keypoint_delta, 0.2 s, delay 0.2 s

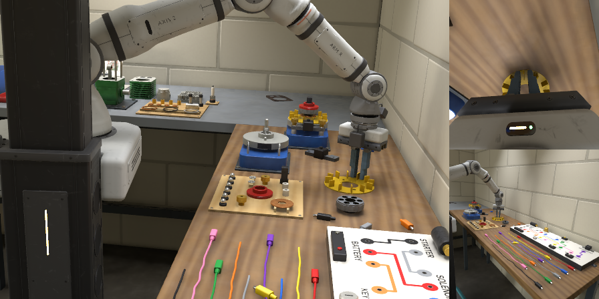R 353 461 1392, 0 100 0, 81 0 -59, 14. Base. Camera 473, 1 28 96, 100 -4 0

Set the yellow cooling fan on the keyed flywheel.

R499500500511500492489500509 B500500500
